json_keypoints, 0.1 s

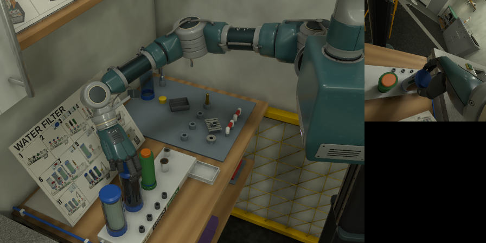R 532 -1 186, 0 0 -100, -67 74 0, 51, tips 14 15 124, 24 81 126, 6 80 125, -10 40 61, -21 40 55. Base. Camera 283 708 962, 10 -76 -64, -99 -12 -2
{"arm": {"points": [532.1, -0.3, 306.4, 555.8, -27.1, 186.5, 508.3, 25.3, 186.3], "thumb": [14.3, 14.6, 124.3], "index": [24.3, 80.6, 125.6], "middle": [6.4, 79.9, 125.3], "ring": [-9.6, 40.3, 61.3], "little": [-20.6, 39.6, 55.1]}, "base": [0.0, 0.0, 0.000]}

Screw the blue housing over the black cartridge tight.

{"arm": {"points": [532.1, -1.5, 305.9, 538.7, -27.7, 185.8, 525.1, 26.2, 186.1], "thumb": [16.5, 34.5, 121.2], "index": [22.8, 70.0, 124.5], "middle": [6.2, 70.2, 123.4], "ring": [-9.7, 40.3, 59.3], "little": [-20.7, 39.8, 53.4]}}
